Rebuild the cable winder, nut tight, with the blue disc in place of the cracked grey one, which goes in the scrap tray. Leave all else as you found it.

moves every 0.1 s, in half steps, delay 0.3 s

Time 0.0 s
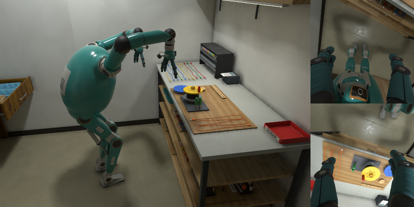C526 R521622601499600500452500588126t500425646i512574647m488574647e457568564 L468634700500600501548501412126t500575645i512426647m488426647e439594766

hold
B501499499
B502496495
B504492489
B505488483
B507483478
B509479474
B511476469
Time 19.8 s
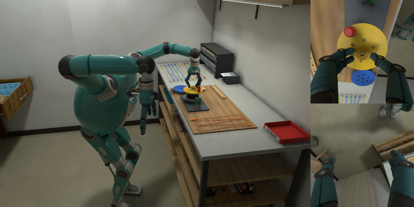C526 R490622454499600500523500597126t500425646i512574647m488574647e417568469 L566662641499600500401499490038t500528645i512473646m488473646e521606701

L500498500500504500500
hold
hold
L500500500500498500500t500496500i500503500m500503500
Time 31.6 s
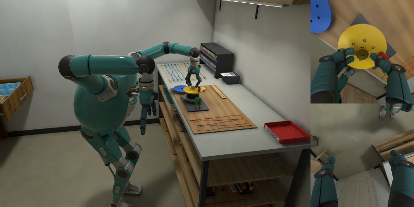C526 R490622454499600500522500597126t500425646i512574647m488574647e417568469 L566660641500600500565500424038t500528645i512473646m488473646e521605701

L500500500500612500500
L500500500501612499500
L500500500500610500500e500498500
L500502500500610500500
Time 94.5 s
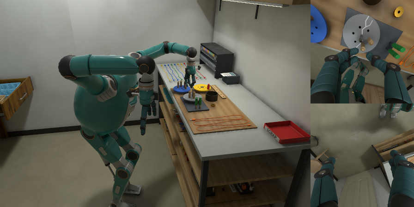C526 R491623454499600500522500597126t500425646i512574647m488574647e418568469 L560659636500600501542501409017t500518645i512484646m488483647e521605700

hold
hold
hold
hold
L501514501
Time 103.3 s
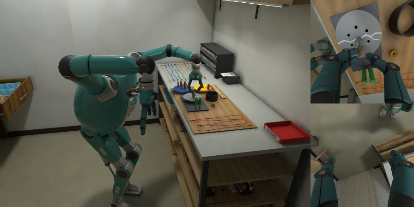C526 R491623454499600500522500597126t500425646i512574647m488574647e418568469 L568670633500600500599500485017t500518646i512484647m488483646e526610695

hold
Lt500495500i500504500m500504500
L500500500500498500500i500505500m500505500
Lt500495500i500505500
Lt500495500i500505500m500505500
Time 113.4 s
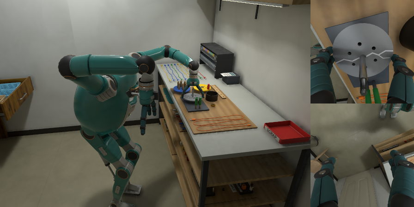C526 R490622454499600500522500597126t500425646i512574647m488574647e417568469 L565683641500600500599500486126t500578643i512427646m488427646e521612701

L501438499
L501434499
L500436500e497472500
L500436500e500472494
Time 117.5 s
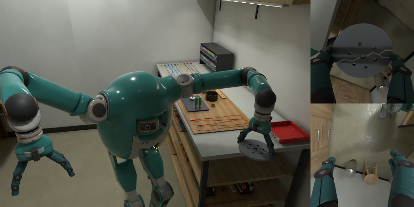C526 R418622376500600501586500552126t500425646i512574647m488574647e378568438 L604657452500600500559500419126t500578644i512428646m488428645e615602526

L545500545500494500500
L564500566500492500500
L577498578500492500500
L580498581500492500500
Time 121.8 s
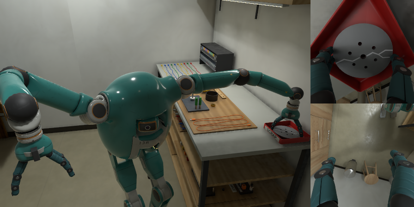C526 R418622376500600501586500552126t500425646i512574647m488574647e378568438 L685690532500600500580500440126t500578644i512427646m488428645e615611548

L500500500
hold
hold
hold
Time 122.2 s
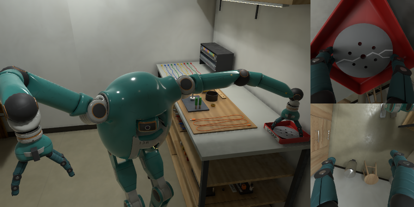C526 R418622376500600501586500552126t500425646i512574647m488574647e378568438 L685692532500600500580500439126t500578644i512427646m488428645e615612548

hold
hold
Lt500479506i500507502m500527505
Lt500490503i500503501m500513503
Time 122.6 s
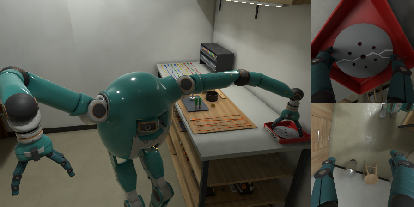C526 R418622376500600501586500552126t500425646i512574647m488574647e378568438 L685692532500600500580500439126t500578644i512427646m488428645e615612548

L500500500499502499500t500501500i500499500m500499500
Lt500501499i500498500m500498500
L499498501t500502499i500497500m500497500
L499488501t500503498i500496499m500497500
L500470500500498500500t500506496i500493496m500492497
L499436499t500503498i500495497m500494497
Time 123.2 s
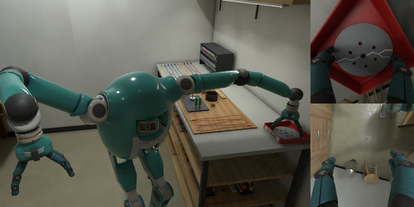C526 R418622376500600501586500552126t500425646i512574647m488574647e378568438 L685692532501600500579499439126t500580643i512426646m488426645e615612548

L496406496t500499500m500496498
L488392489m500499500
L474396477499502501500
L457410458500504503500
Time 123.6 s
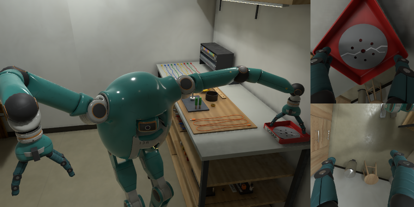C526 R418622376500600501586500552126t500425646i512574647m488574647e378568438 L685682532501600500579500439126t500584640i512420643m488419643e614608550

L441430440501506501500m500501500
L429456426500508500500
L424478420499508501500
L421492417499510501500
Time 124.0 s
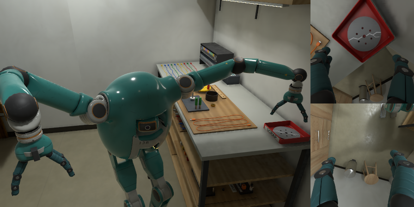C526 R418622376500600501586500552126t500425646i512574647m488574647e378568438 L679663527500600500579500438126t500582641i512419643m488419643e610598556

L420498416499510501500
L419500417499508501500
L419502417500508503500
L420502419500508503500
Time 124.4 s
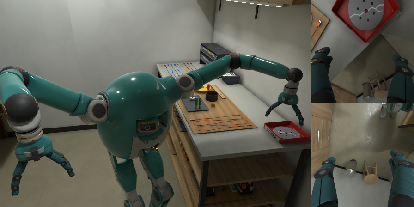C526 R418622376500600501586500552126t500425646i512574647m488574647e378568438 L661656508501600500574499433126t500582641i512419643m488420643e607592560

L420502416499508501500
L420500416500510500500
L419500417500510500500
L419500417500508503500e520518447
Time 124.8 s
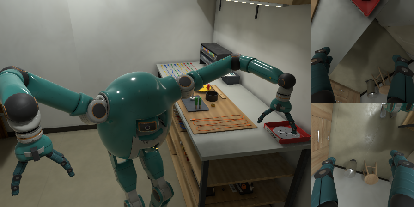C526 R418622376500600501586500552126t500425646i512574647m488574647e378568438 L643657491500600500570500429126t500582641i512419643m488420643e608593558

L420502419500508503500e519516440
L420500416499508501500e518518433
L420502419500508500500
L427500423500508500500
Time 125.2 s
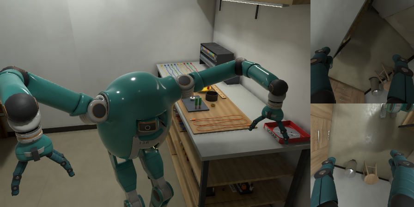C526 R418622376500600501586500552126t500425646i512574647m488574647e378568438 L626656473500600500565500424126t500582641i512419643m488420643e612597549

L436500434499508501500
L456500456
L475500474500502500500
hold
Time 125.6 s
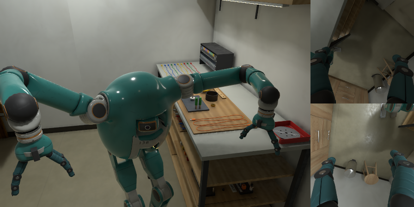C526 R418622376499600501586500552126t500425646i512574647m488574647e378568438 L609657457500600500560500420126t500582641i512419643m488420643e615602533

L497500497
hold
hold
hold
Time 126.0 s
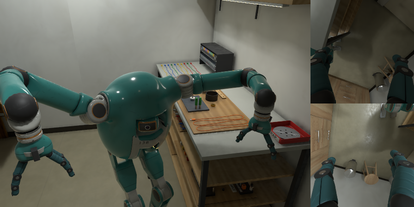C526 R418622376500600501586500552126t500425646i512574647m488574647e378568438 L604656452500600500559499419126t500582641i512419643m488420643e616604526

B496502506
B489505516
L501500504 B480508527
B472511538
B464514548
B458516557
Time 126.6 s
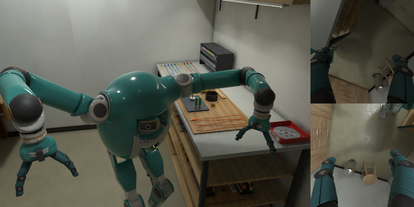C526 R421623376500600501585500553126t500425646i512574647m488574647e379568438 L605657456500600500561500420126t500582641i512419643m488420643e615604531

B452517565
B448519571
B444520576
B442520578
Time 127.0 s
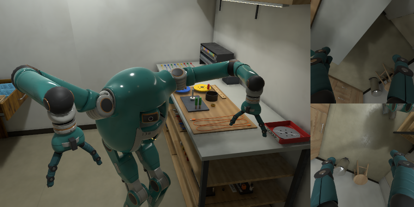C526 R437623385499600501576500564126t500425646i512574647m488574647e388568441 L609657490500600500571500429126t500582641i512419643m488420643e609604565

B442520579
B442520579
B443520578
B446519573
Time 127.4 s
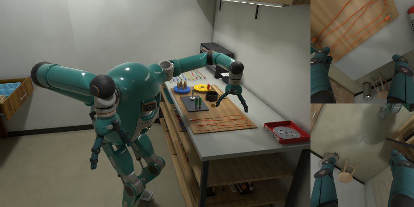C526 R464622408499600501558500582126t500425646i512574647m488574647e401568448 L604657552500600500586499449126t500582641i512419643m488420643e589604618

B450518568
B456516561
B462515553
B469512543
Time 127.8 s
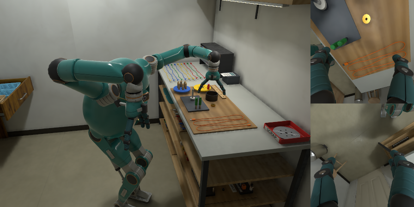C526 R481622430499600500540500592126t500425646i512574647m488574647e412568458 L589657600501600500595499468126t500582641i512419643m488420643e556604667

B476509533
B484506522
B493504511
hold
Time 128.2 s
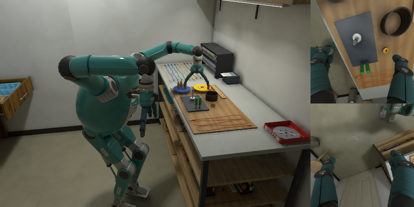C526 R491622450499600500525500597126t500425646i512574647m488574647e418568466 L570657635501600500599499484126t500582641i512419643m488420643e527604696

hold
hold
hold
hold
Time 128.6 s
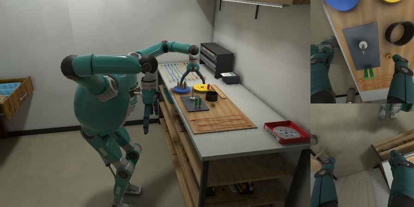C526 R493622455499600500521500598126t500425646i512574647m488574647e420568469 L565657643501600500599499488126t500582641i512419643m488420643e518604703

hold
hold
hold
L497500508500502500500t500502499i500498499m500497499
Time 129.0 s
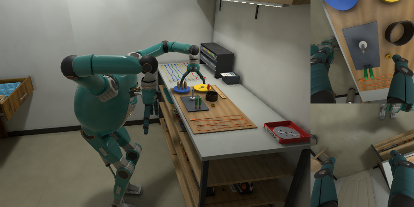C526 R493622455499600500521500598126t500425646i512574647m488574647e420568469 L565657643501600500599499488126t500582641i512419643m488420643e519604702

L493500522500504500500t500504498i500496498m500496498
L484500551500508500500
L477500577500512500500
L472500592500514500500i500499499m500499499
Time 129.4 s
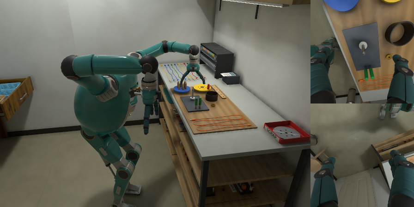C526 R493622455499600500521500598126t500425646i512574647m488574647e420568469 L565657644501600500599499487126t500582641i512419643m488419643e518604703

L469500597500516500500
L468500600500516500500
L468500600500516500500
L470504599501516501500
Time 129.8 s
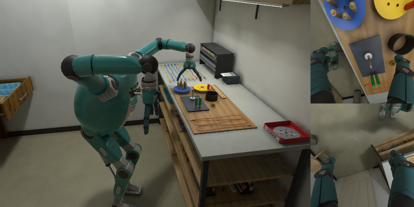C526 R493622455499600500521500598126t500425646i512574647m488574647e420568469 L560657661500600500598499478126t500586639i512416641m488416641e507600711

L472512592501516501500
L479532570500512500500
L487548543501506499500
L494542521
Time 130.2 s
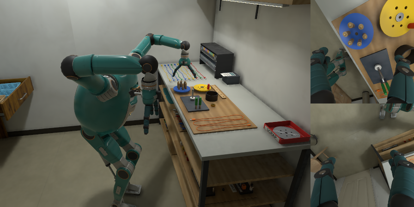C526 R493622455499600500521500598126t500425646i512574647m488574647e420568469 L553657682500600500594500466126t500586639i512415640m488416640e490592719

L500524506500502500500
L500510500
hold
hold
